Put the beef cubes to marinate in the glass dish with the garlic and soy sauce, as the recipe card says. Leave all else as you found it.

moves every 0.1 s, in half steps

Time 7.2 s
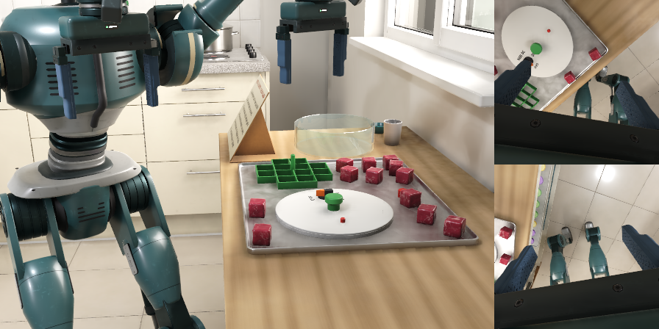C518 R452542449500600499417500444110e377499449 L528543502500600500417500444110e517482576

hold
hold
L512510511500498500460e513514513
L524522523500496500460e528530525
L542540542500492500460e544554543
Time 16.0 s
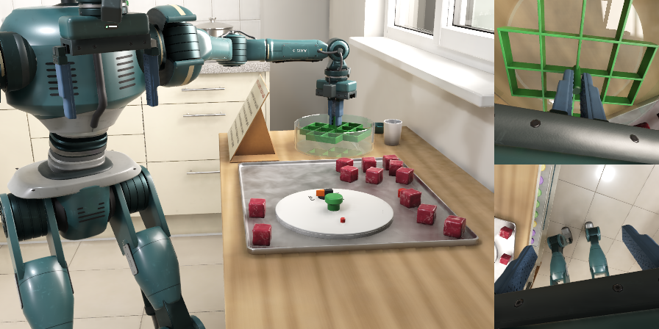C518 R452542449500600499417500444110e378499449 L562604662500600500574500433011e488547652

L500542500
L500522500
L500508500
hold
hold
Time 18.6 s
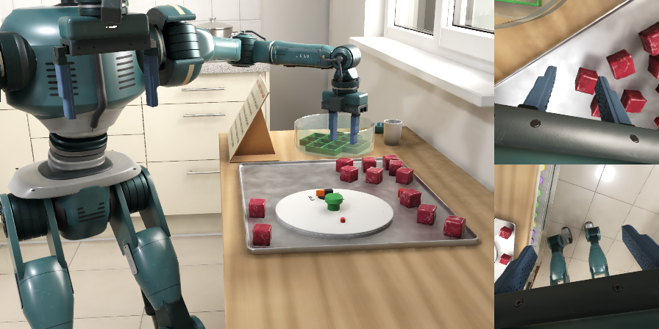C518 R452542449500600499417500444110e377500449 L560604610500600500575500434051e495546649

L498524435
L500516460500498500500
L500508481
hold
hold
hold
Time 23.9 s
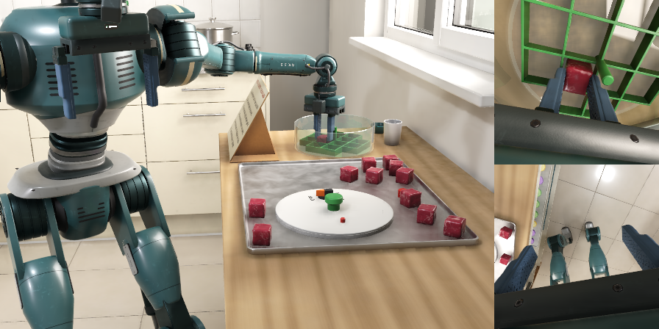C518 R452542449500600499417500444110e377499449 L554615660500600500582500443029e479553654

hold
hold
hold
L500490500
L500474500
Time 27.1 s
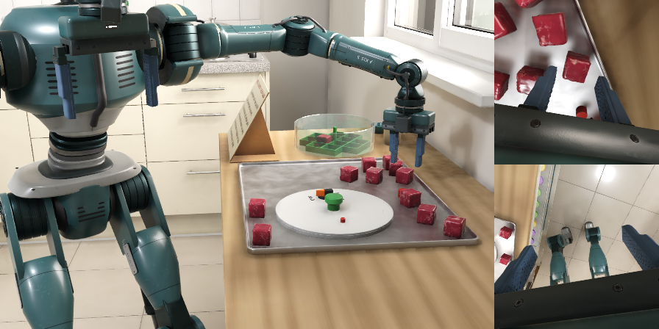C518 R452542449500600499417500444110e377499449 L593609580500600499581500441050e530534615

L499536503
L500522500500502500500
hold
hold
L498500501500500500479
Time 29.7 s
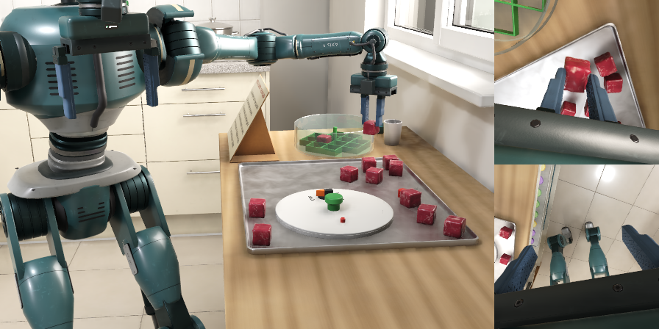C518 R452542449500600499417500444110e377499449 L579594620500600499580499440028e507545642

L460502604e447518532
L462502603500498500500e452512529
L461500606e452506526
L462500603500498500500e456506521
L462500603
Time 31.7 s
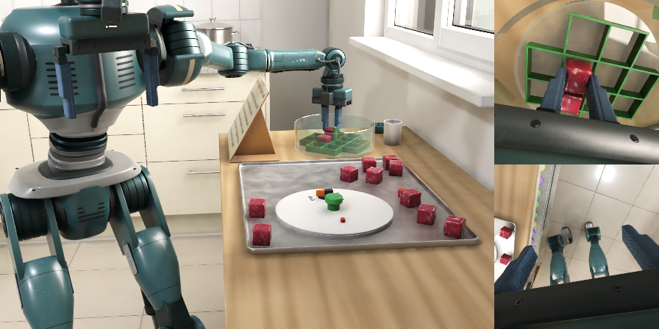C518 R452542449500600499417500444110e377499449 L561613670500600500582500442028e488553651

L500528500
hold
L500502500
L500502500
hold
L500502500500500500510
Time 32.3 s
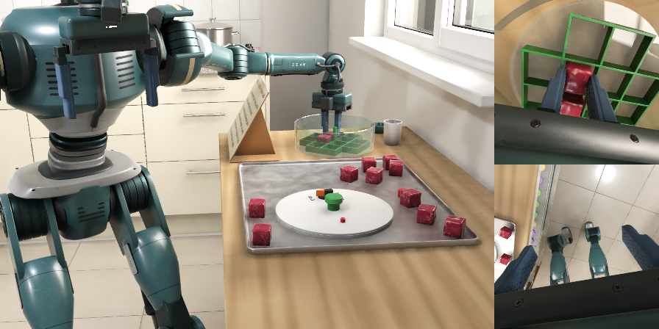C518 R452542449500600499417500444110e377499449 L561615670500600500582500442028e488555650

hold
hold
L500500500
L500496500
L500482500
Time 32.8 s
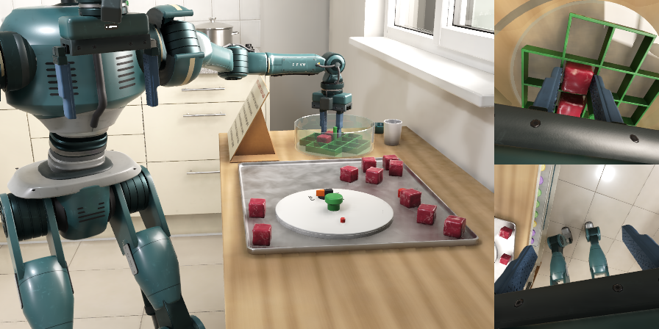C518 R452542449500600499417500444110e377499449 L561615670500600500582500442038e488555650

L501464497500500500505
L503438486
L504420469e495476508
L509438437e502488503
L515468409501498502500e508500497
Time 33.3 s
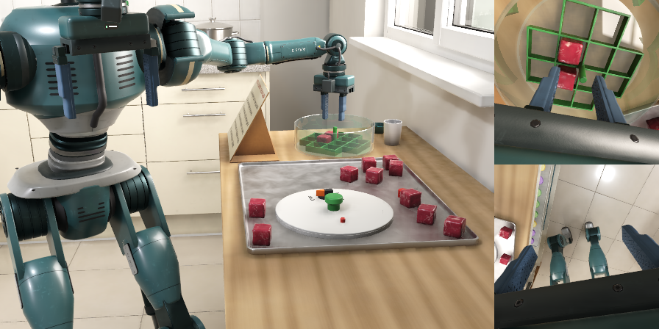C518 R452542449500600499417500444110e378499449 L562600663500600500582500443043e487550652

L519490393e515506493
L520496387498496501500e520508490
L520500387e527506487
L518504388e532506484
L518508388500498500500e536502482
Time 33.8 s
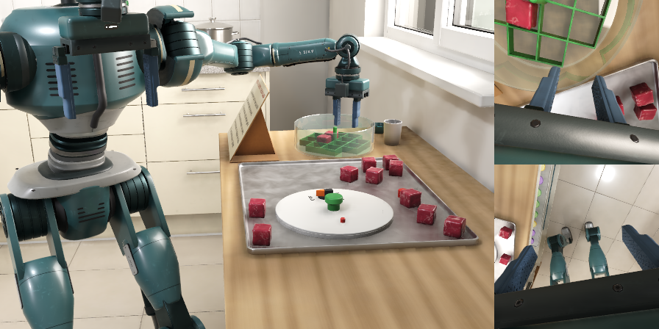C518 R452542449500600499417500444110e378500449 L566599637500600500583500444043e493552649

L518510388e541498478
L519512390500498500500e546494475
L519514390498498501500e548492471
L519518390498496501500e555484467
L519518390e556482461
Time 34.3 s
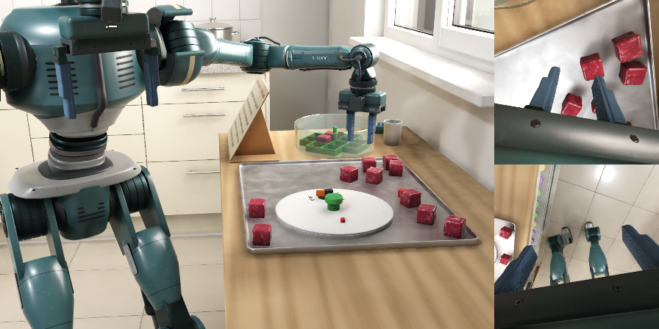C518 R452542449500600499417500444110e377499449 L571602608499600500584501446043e506549642

L519518393500498500500
L517516398499498498500
L512514423
L508508450
L504504476
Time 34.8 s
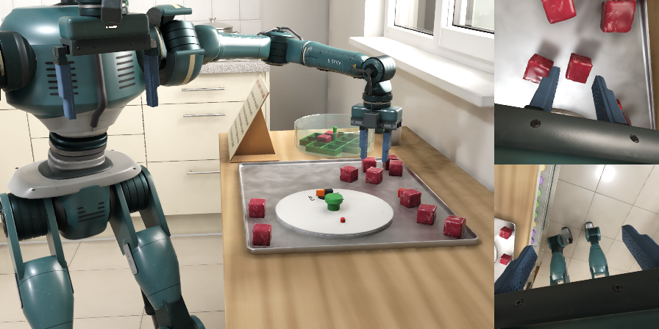C518 R452542449500600499417500444110e377499449 L575607582500600500585500448043e519542631

hold
hold
hold
L501516502500506500500
L502532503500512500500
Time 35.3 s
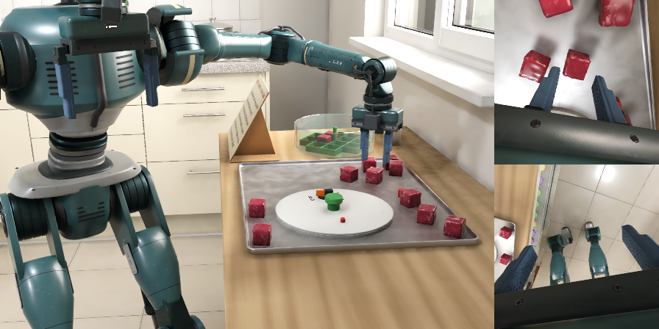C518 R452542449500600499417500444110e377499449 L575608581500600500585500447043e519542631

L502538503500512500500
L501536502e508484495
L500524500
hold
hold
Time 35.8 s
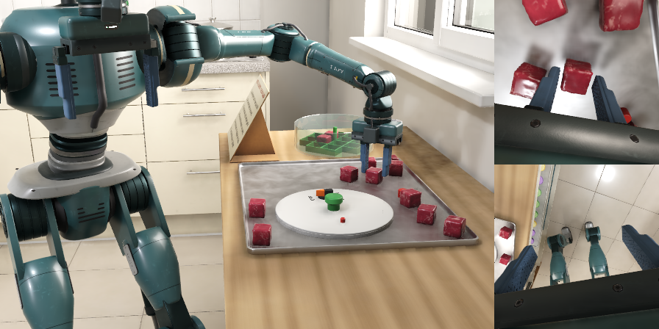C518 R452542449500600499417500444110e378500449 L575615582500600500582500442043e521539629

L498498501500500500486
L498500501
hold
hold
L500498500
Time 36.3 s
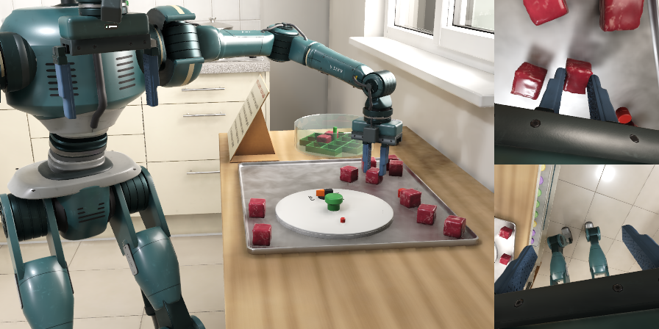C518 R452542449500600499417500444110e378500449 L575615582500600500582500442029e520540629

L500484500
L500464500
L500434500
L498412508
L493414538
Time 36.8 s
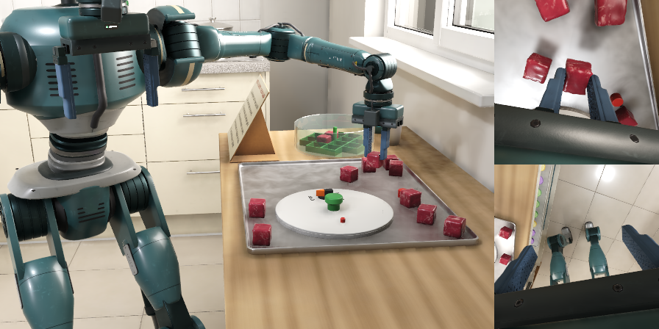C518 R452542449500600499417500444110e378500449 L575602583500600500582500442029e519540632

L488434570e460526538
L484466596e450530544
L481490607e444530543
L482502612e442526540
L482502609
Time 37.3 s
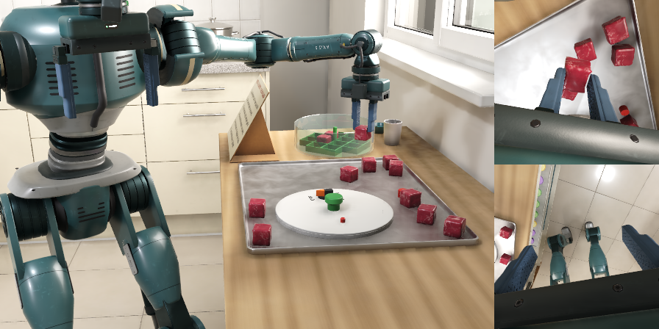C518 R452541449500600499417500444110e377499449 L571594606500600500582500442029e506547642

L481502610
L481500610e452506529
L481500610e456508524
L482500609e460506519
L482500609e469500515
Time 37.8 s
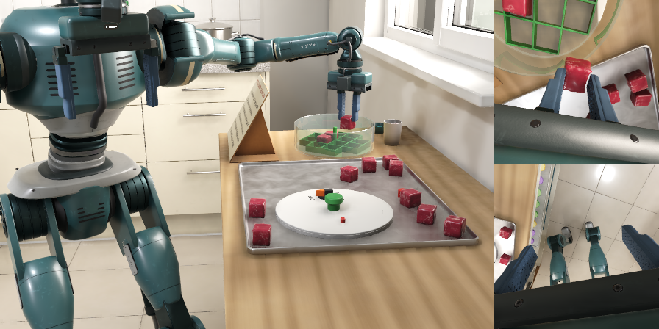C518 R452542449500600499417500444110e377499449 L566594635500600500582500442029e493549650

L484502601e473494513
L488502577e484496508
L491500549
L496500524
hold
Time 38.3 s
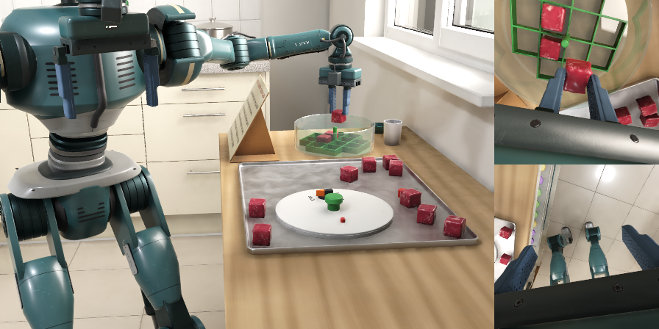C518 R452542449500600499417500444110e378499449 L563594653500600500582500442029e489548652

hold
hold
hold
L500512500
L502528499500498500500
L503550501
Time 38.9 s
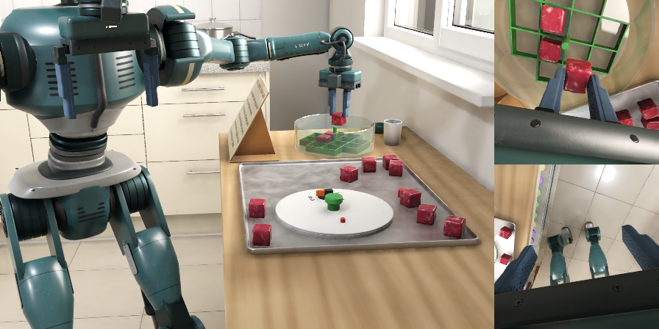C518 R452542449500600499417500444110e378499449 L564597653500600500582500443029e489549652

L503568501e498526494
L500574500
L500568500
L500548500
L500528500
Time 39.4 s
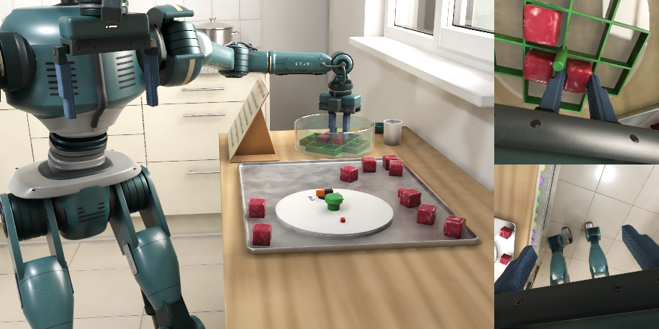C518 R452542449500600499417500444110e377499449 L564613653499600500582501443029e489554650

L500512500
hold
hold
L500500500500500500509
hold
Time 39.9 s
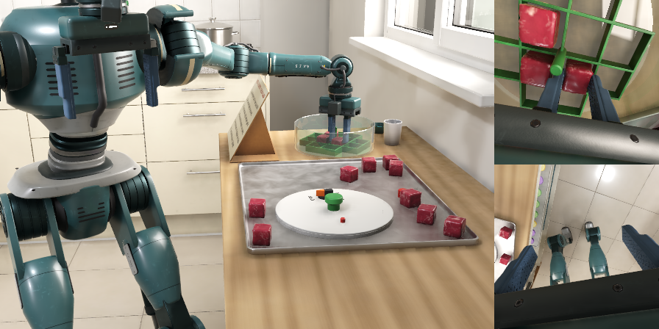C518 R452542449500600499417500444110e377499449 L564615653500600500582500443037e489554650

hold
hold
L500492500
L500474500
L499448491499500498512e496490505
L499424477500502500500e498486504
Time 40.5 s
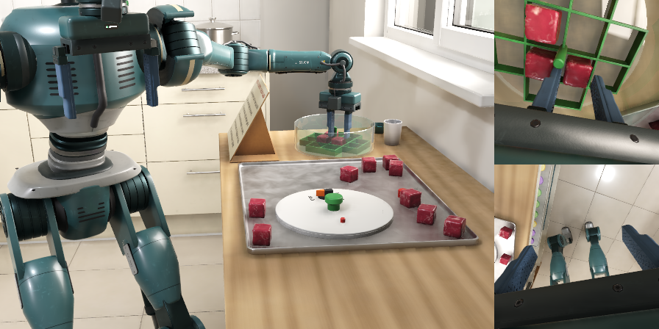C518 R452542449500600499417500444110e377499449 L564609653500600500582500443044e489553651

L497426452500504500500e502486503
L496454417500508500500e507492500
L495484393500510500500e509502496
L494500385500512500500e516504492
L494508385498510501500e526502488
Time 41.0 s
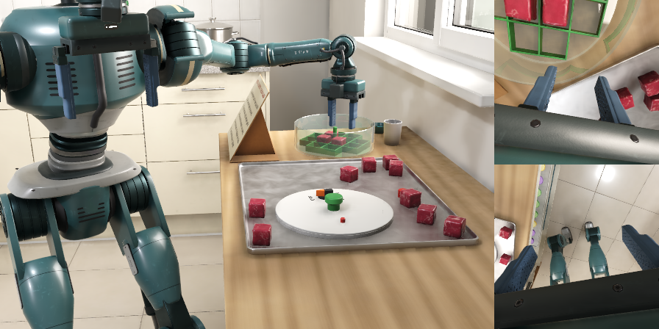C518 R452542449500600499417500444110e378499449 L563599631500600500578500437050e490551650

L495512386498510501500e531502485
L495516386500510500500e536502482
L495520386500512500500e541500478
L494522387498512501500
L496522391498510501500
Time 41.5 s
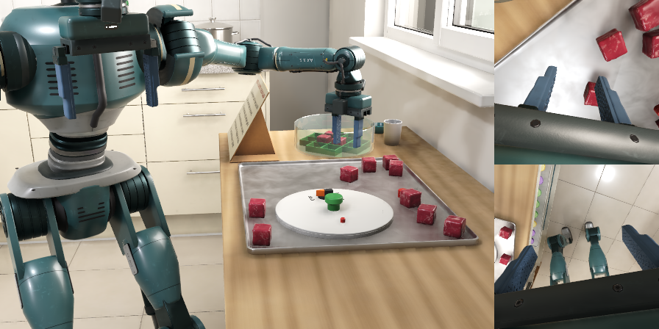C518 R452542449500600499417500444110e377499449 L561603604500600500572500430050e500551645

L495518408500508500500
L495514434500506500500e534490478
L497508462e519500485
Le505500497
L501500497
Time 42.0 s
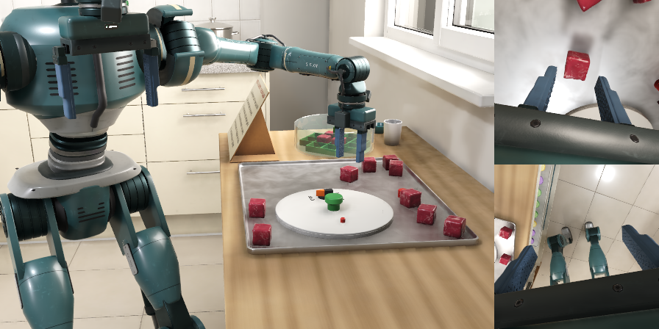C518 R452542449500600499417500444110e377499449 L560607586500600500568500427050e509548640

hold
hold
L501516502499498498500
L501532502499494498500
L501540502500494500500
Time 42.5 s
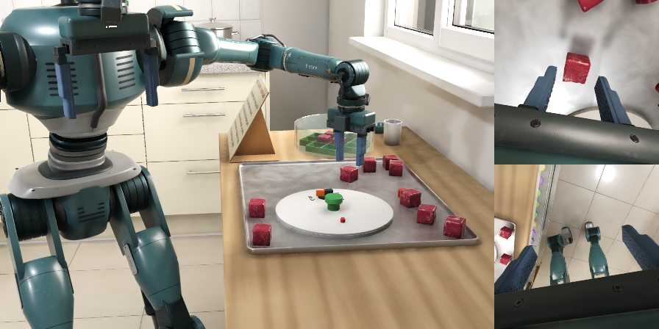C518 R452542449500600499417500444110e378500449 L560609586500600500569500427050e508548640

L502536499
L502524499
hold
L500500500
L500498500500500500478
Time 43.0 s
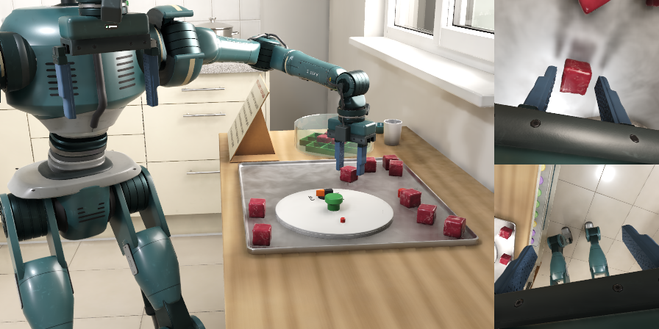C518 R452542449500600499417500444110e378500449 L560615586500600500570500429050e509547640

L500500500
Le499510498
hold
hold
L500500500
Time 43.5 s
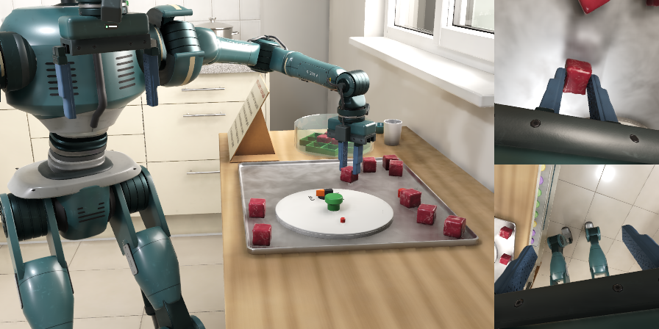C518 R452542449500600499417500444110e378499449 L560615586500600500570500429029e509548640

L500498500
L500486500
L500468500
L498438501
L499416506
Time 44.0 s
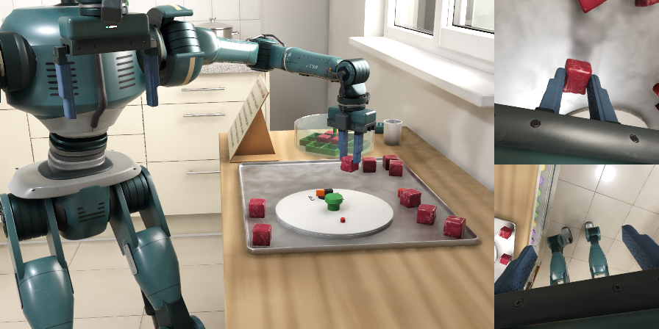C518 R452542449500600499417500444110e378499449 L560608586500600500570500429029e508548640

L502416529500498500500e485508510
L506430558500496500500e475514516
L509460584500494500500
L512486599501494502500e462494527
L514500606501492502500
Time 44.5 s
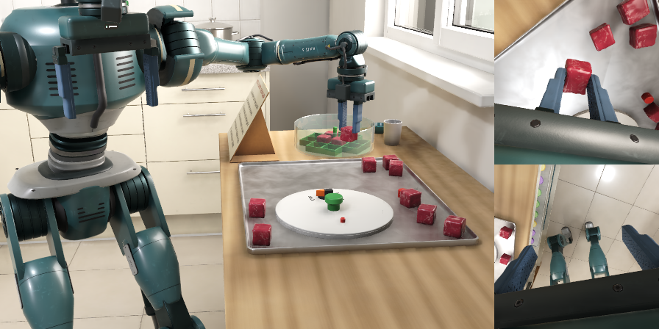C518 R452542449500600499417500444110e378500449 L562594602500600500573499431029e501549645

L514502606500492500500
L514502606500492500500
L515500605500494500500e480502510
L515500605502494499500e485504507
L514500606502492499500e487500506
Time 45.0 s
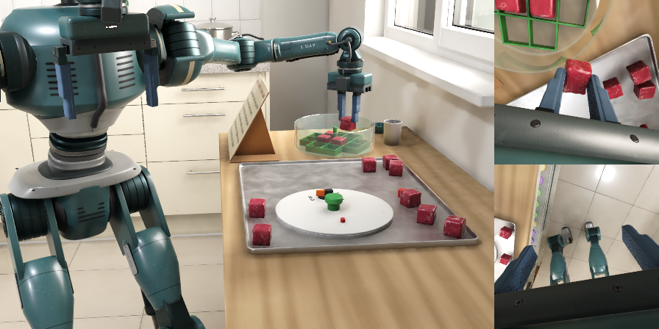C518 R452542449500600499417500444110e377499449 L566594630500600499577499436029e494549649

L512500604500492500500e493492504
L512502604500492500500e503490501
L513502601502494499500e511490498
L515500593502494499500e513488494
L511500569
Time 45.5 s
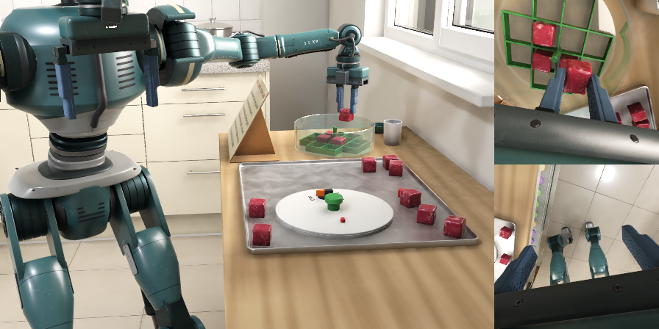C518 R452542449500600499417500444110e377500449 L570594657500600499581499442029e495547649

L508500545502496499500
L504500521
hold
hold
L500512500
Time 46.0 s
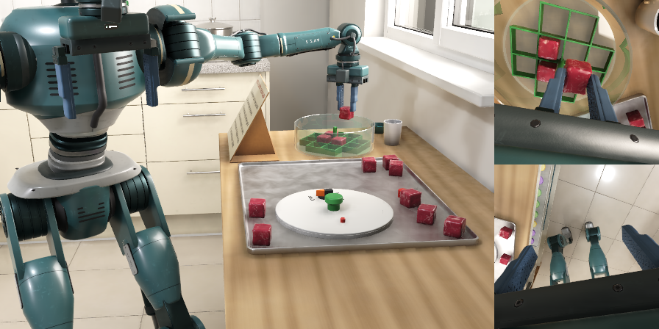C518 R452542449500600499417500444110e377499449 L571594663501600500582500443029e497545648

L501528502
L501552502
L503568501e503526493
L501574502e505528492
L501568502e505524492
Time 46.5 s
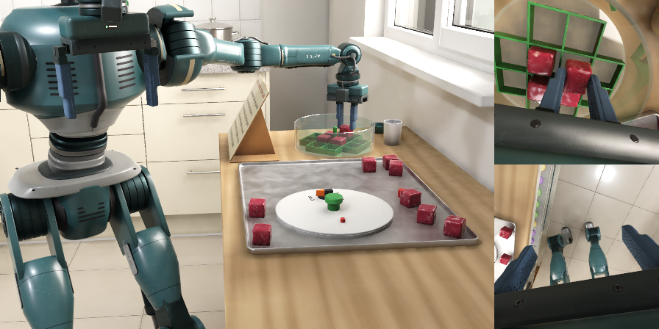C518 R452542449500600499417500444110e377499449 L571608663500600500582500443029e498550647

L500548500e504516495
L500528500e505510497
Le502504499
L500502500
hold
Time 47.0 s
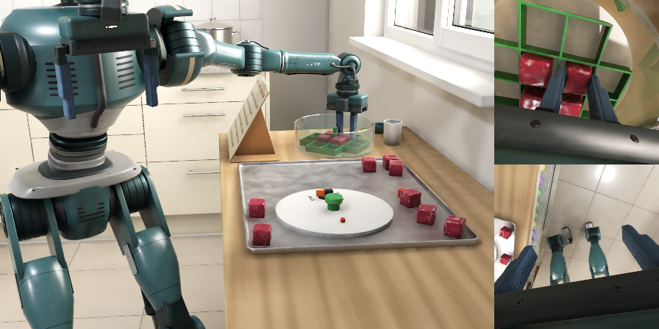C518 R452542449500600499417500444110e377500449 L571615663501600500582500443029e498552646

hold
L500502500500500500509
hold
hold
L500500500
L500496500
